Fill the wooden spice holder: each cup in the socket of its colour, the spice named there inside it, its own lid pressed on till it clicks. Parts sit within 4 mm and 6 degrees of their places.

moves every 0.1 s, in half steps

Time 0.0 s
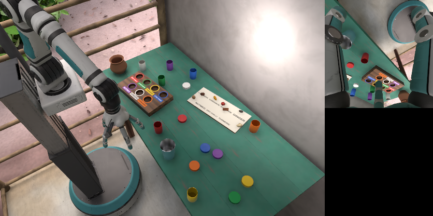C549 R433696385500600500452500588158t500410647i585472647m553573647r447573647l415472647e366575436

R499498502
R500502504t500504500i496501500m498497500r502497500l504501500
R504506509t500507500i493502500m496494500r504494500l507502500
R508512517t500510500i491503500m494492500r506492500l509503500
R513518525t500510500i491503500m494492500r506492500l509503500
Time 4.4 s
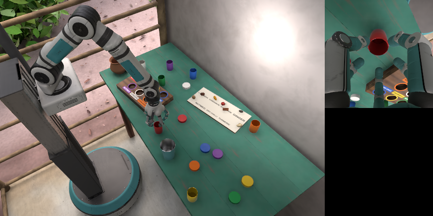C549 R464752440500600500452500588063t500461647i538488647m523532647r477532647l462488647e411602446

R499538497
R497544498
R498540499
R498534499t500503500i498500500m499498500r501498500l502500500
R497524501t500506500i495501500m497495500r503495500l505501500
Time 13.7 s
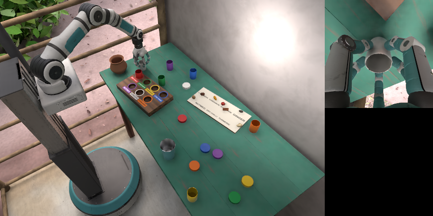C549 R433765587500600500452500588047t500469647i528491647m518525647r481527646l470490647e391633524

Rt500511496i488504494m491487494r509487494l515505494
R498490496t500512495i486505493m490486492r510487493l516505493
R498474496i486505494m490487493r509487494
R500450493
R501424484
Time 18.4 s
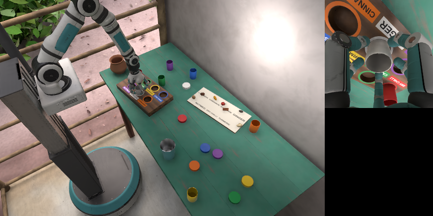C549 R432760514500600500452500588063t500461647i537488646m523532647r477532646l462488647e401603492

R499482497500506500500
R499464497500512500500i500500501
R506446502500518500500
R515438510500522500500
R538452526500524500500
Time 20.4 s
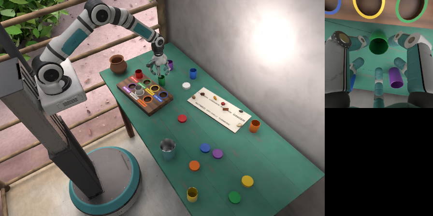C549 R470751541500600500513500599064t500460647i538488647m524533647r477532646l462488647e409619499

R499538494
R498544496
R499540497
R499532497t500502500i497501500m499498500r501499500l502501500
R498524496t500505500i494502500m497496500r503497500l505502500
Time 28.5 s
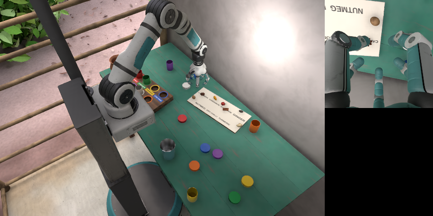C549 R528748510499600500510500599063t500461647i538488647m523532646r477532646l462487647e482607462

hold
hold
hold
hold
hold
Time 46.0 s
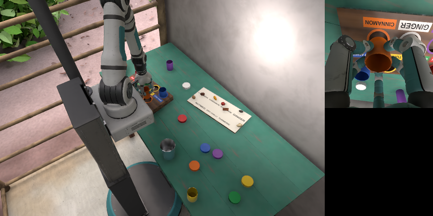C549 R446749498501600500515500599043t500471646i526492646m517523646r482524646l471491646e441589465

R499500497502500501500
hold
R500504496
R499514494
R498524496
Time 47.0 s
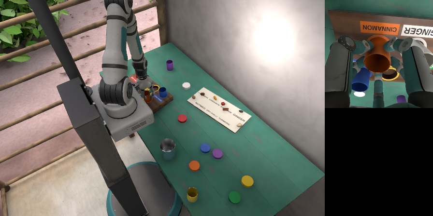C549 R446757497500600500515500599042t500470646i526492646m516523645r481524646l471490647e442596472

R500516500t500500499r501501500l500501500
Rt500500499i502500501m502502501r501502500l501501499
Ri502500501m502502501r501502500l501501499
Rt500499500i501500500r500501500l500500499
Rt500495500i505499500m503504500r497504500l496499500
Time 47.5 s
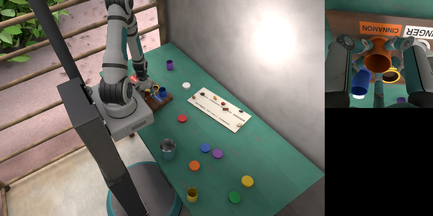C549 R446759498500600500515500599048t500468646i529491647m518525647r481526646l469490647e442598474

Rt500491500i510497499m505507500r495506500l492498499
R499498497t500493500i508497500r496505500l494498500
Rr498503500
hold
R500500496t500500501
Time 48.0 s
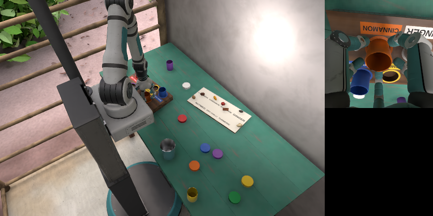C549 R446759498500600500515500599063t500460646i537488646m523532647r477532646l462488646e442597474

hold
hold
hold
R499478497
R502454497
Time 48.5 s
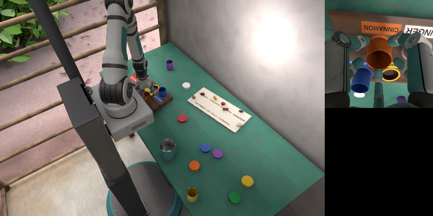C549 R446758497500600500515500599063t500460647i537488646m523532647r476532646l462487646e442596472

R511432490
R522422481
R545438463
R567464448
R579484439
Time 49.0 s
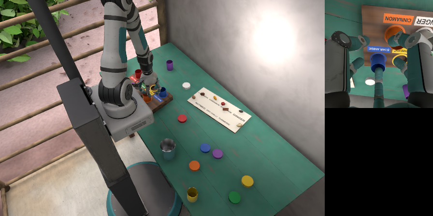C549 R458741488500600501515499599063t500460647i537488647m523532647r476532646l462487646e445584455

R585496438
R586500436
R584500435
R584500432
R584500432
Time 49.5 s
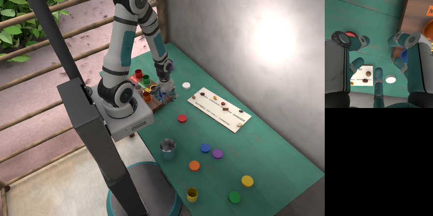C549 R481741471499600501515499599063t500460647i537488647m523532647r476532646l462487646e459582446

R585500431
R581500429498500499500
R576500423
R571500419
R567500414
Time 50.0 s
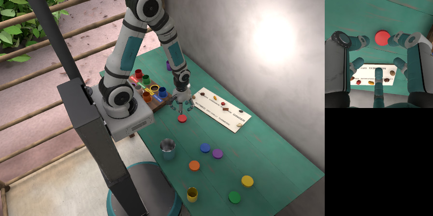C549 R501741453499600501515500599063t500460647i537488647m523532647r476532646l462487646e471583435

R560500410
R551500405
R545500400
R535500397
R528500397
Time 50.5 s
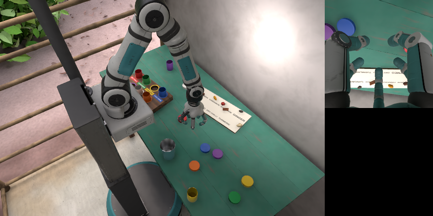C549 R514742427499600501515499599063t500460647i537488647m523532647r476532646l462487646e478584420

R520500394
R511500393
R502500392
R495500392
R490500394
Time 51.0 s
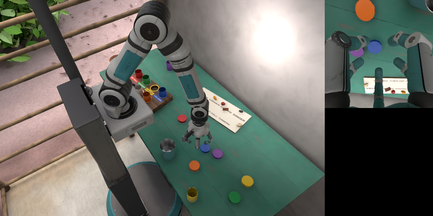C549 R517741396500600501515499599063t500460647i537488647m523532647r476532646l462487646e479585404

R484500395
R480500394
R477500395
R475500394
R475502394
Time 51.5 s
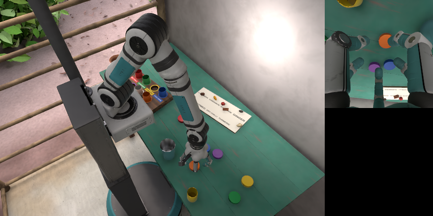C549 R512741370500600501515499599063t500460647i537488647m523532647r476532646l462487646e475586388

R477506395
R476510399
R478520408
R481530419
R488534448
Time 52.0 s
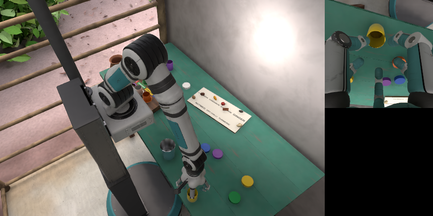C549 R506747341500600501515499599063t500460647i537488647m523532647r476532646l462487646e473592373

R493532477
R499518494
R499504502
hold
hold
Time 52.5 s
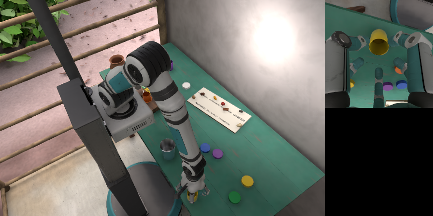C549 R505750340500600500515500599063t500460647i537488647m523532647r476532646l462487646e475595369

hold
hold
hold
R500498504
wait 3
R497514501
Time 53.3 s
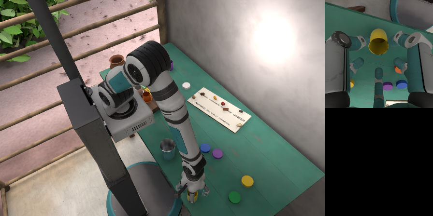C549 R506751340500600500515500599063t500460647i537488647m523532647r476532646l462487646e475595369

R497528501
R500538500
R500544500
R499542502
R499534502t500502500i499501500m499499500r501499500l501501500
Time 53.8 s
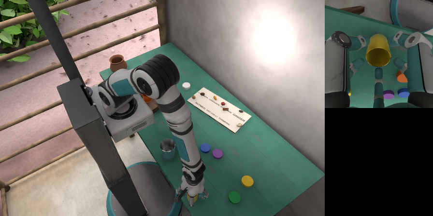C549 R505762340499600500515500599063t500460647i537488647m523532647r476532646l462487646e480603364

R499522502t500506500i496502500m497496500r503497500l504502500
R499514502
R499506502t500506500i495501500m497496500r502497500l505501500
Rt500506500i495501500m497496500r502496500l505501500
Rt500506500i495501500m497496500r502496500l505501500
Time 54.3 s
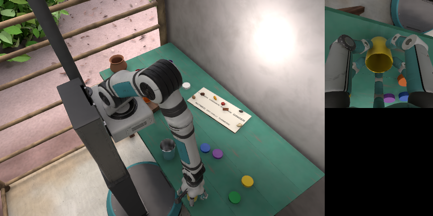C549 R506765340500600500515500599051t500468647i532490647m519527647r479528646l468489647e482606362

Rt500506500i495502500m497496500r502497500l505502500
Rt500501500i495502500m500499500r503497500l505502500
Ri495502500r500501500l500501500
Rt500506498i495501498m496494497r503496498l505502498
Rt500511496i490503495m492489495r506491496l511503495
R499496502t500513494i486505492m489485492r510486493l516504492
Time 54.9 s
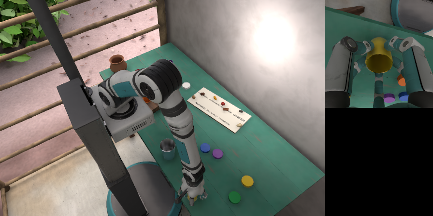C549 R505765340500600500515500599045t500473647i527491647m518525647r481526646l471491647e482606363

R499480502l516504493
R498456506t500511495i487504494m490486493
R500428514
R502408527
R505410548
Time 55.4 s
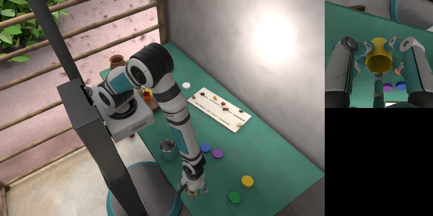C549 R506750343500600500515500599043t500474646i526491646m517525646r481525646l472491646e476594371

R507422566
R512444586
R513466599
R513484603
R513494606
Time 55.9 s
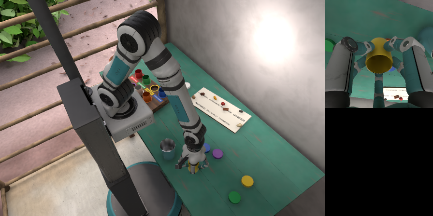C549 R509737367500600499515501599043t500474646i526491646m517525646r481525646l472491646e470583389

R514498608
R514500608
R510500606
R508500607
R505500608
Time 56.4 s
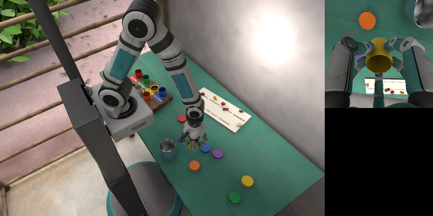C549 R512737396500600499515501599043t500474646i526491646m517525646r481525646l472491646e472581404

R502500608
R498500608
R493500607
R486500607
R482500607i488505495l515505494
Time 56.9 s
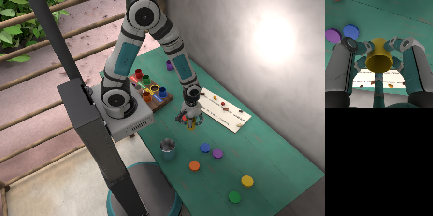C549 R510737426500600499515501599043t500474646i526491646m517525646r481525646l472491646e471580419

R478500605
R472500603
R468500603
R464500601
R459500597
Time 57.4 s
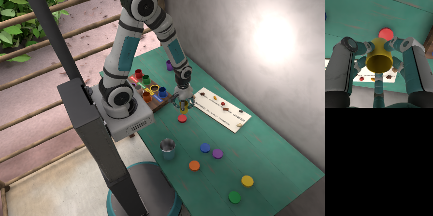C549 R502737455500600499515501599043t500474646i527492646m517525646r481525646l472491646e467581433

R455500597
R451500595
R446500591
R443500589
R441500588
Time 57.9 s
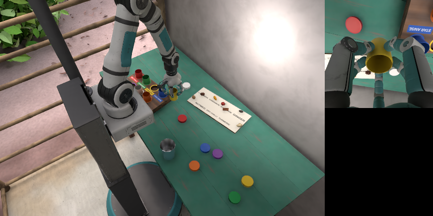C549 R488737481500600499515501599043t500474646i527492646m517525646r481525646l472491646e459583446

R438498589
R437498588
R438500586
R436500585
R436504585
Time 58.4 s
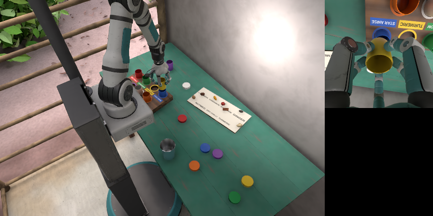C549 R470737505500600499515501599043t500474646i527492646m517525646r481525646l472491646e450586457

R438514582
R450534568
R463550550
R480550528
R493538507t500510496m489487493r509487493l515506493
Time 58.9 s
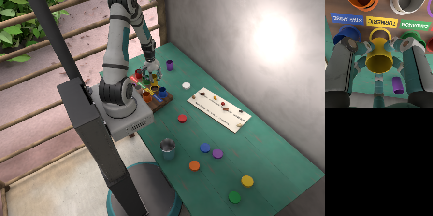C549 R458747522500600499515501599043t500474646i527492646m517525646r481525646l472491646e446596471

R499518497
hold
R499498497
hold
hold
hold
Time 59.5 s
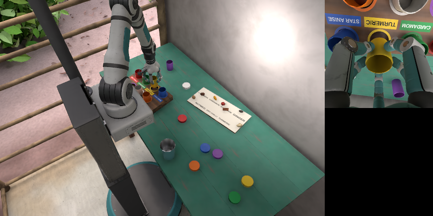C549 R458749522500600500515500599043t500473646i527492646m517525646r481525646l472491646e447598473

R500498496
R500496493
hold
R499498497
hold
hold
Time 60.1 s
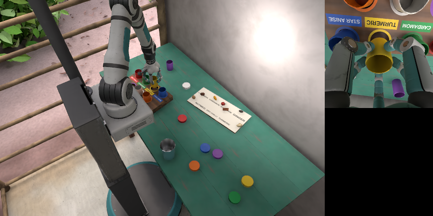C549 R458749522500600500515500599043t500473646i527492646m517525646r481525646l472491646e447597473

R498508496
R496520495
R496524495
R498524496
R498524499
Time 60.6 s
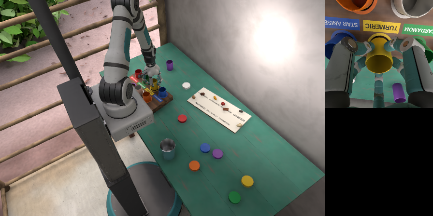C549 R457754521500600500515500599043t500473646i527492646m517525646r481525646l472491646e447601476

R498524496t500507497i491504496m492490495r507490495l512505495
R498520496t500502499i497501499m497496499r502497499l504502499
R499516497t500499500i501500500m500501500r500501500l499500500
R499508497
Rm500500499r500500499
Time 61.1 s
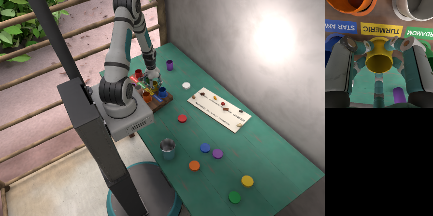C549 R457760522500600500515500599047t500472647i528491646m518527647r480527646l470491647e448605479

R499498497t500499500i501500500m500500499l499500500
Rt500497500i503499500m502502500r499502500l497499500
Rt500491500i507497500m504505500r496505500l493497500
Rt500490500i508497500m506507500r494508501l492497500
Rm504504500r496506500l495498500
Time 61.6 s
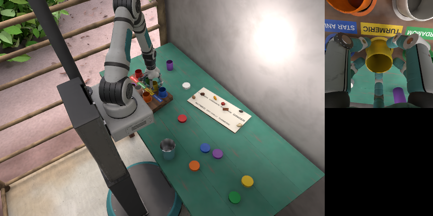C549 R457760522500600500515500599063t500462647i535489646m523532646r476533646l463488647e448605479

Rm502501500r498502500
R499496497r501499500
R499480497
R502458501r501498500
R514436516r501499500
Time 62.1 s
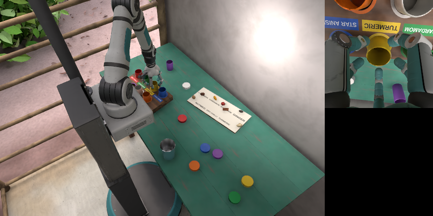C549 R458754522500600500515500599064t500460647i537488646m524532646r476533646l462488647e447602477

R529428533
R545444555
R557470574
R562488585
R559496590
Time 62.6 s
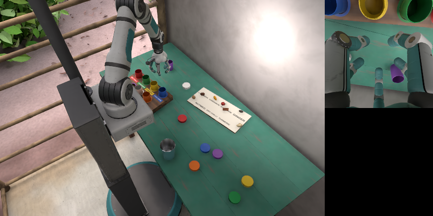C549 R472744542499600500515501599064t500460647i537488646m524532646r477532646l462488647e452603476

R552498593
R546498596
R536498599
R528500601
R522506595
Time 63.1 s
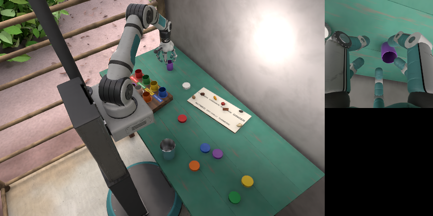C549 R482744567499600499515501599064t500460647i537488646m524532646r477532646l462488647e457622488

R520514584
R514520559
R507526533
R501518513
hold
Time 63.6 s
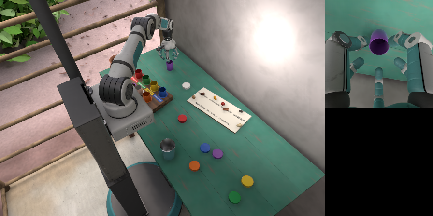C549 R485750581499600499515501599064t500460647i537488646m524532646r477532646l462488647e458641494

hold
hold
hold
R501512498
R501526498
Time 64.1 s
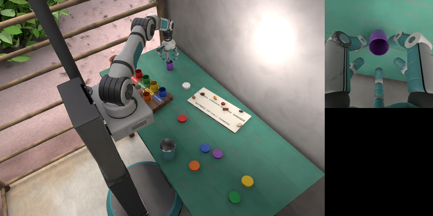C549 R485752581500600500515500599064t500460647i537488646m524532646r477532646l462488647e458642494

R499538497
R499542497501500498500
R498540496
R498532496t500502500i499500500m499499500r501499500l502500500
R499522497t500506500i496501500m497496500r502496500l505501500
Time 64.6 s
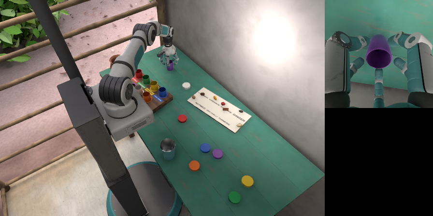C549 R485763581500600500515500599062t500462647i537488646m523532646r477532646l463488647e458650495

R499514497
R499506497t500506500i496501500m497496500r503497500l505502500
Rt500506500i496501500m497496500r503497500l505502500
Rt500506500i496502500r503497500l505502500
Rt500506500i496502500m497496500r502496500l505502500
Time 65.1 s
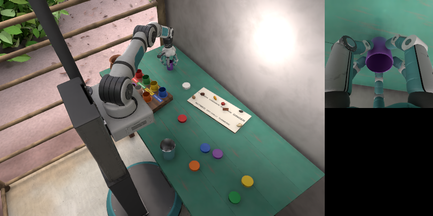C549 R485765582500600500515500599048t500471647i531490646m520527647r481527646l471490647e458652496

Rt500501500i496502500m499500500r502496500l505502500
Ri496501500r499500500l501500500
Rt500505498i497501499m497496498r502497499l504501498
Rt500510496i492502496m493490496r506492496l510503495
R499494494t500513495i486504494m491486494r510487494l516505493
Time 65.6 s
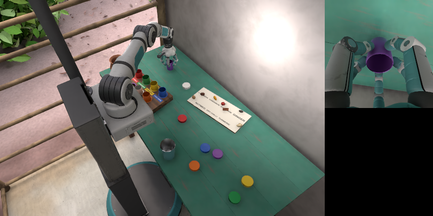C549 R485765581500600500515500599045t500473647i528491646m518526646r481526646l472491646e458652496

R499478494t500512495i486504494m490486493r510487493l516505493
R496458495
R489432491
R482412484
R467408474
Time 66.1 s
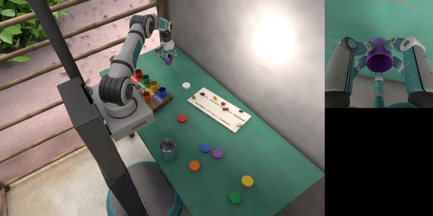C549 R482749579500600501515499599043t500473647i528491646m518525646r482525646l473491646e457638494

R453418463
R438438453
R427458444
R420478439
R418490438
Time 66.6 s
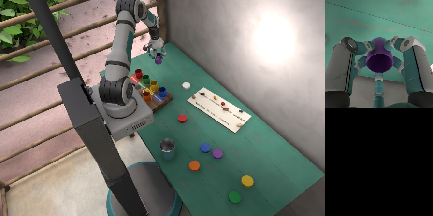C549 R463737565501600501515499599043t500473647i528491646m518525646r482525646l473491646e448614485

R417496437
R418498436
R418498436
R418498438
R418498438
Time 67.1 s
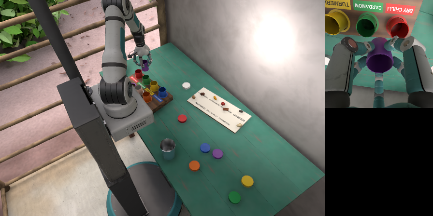C549 R441737549501600501515499599043t500473647i528491646m518525646r482525646l473491646e437601478

R417500437
R418508438
R422518440
R434534448i487505494r508487494l515506493
R448546459
